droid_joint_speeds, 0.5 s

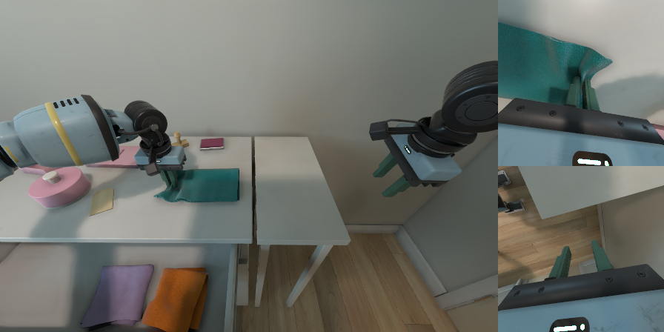R joints 148 61 -107 116 95 -83 -36, 495 -301 947, 19 0 -98, 98 -2 19, 40. L joints 127 37 -102 83 -85 81 46, 595 231 839, 1 1 -100, -1 100 1, 7. Torso joints 336. Base. Head 0 42. Camera 220 0 1244, 74 0 -67, 0 -100 0

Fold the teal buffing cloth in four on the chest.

[0.00, 0.00, 0.00, 0.00, 0.00, 0.00, 0.00, 0.64, 0.11, -0.13, -0.01, -0.03, 0.00, 0.18, 0.10, 0.96, 0.000, 0.000, 0.000, 0.000, 0.00, 0.00]
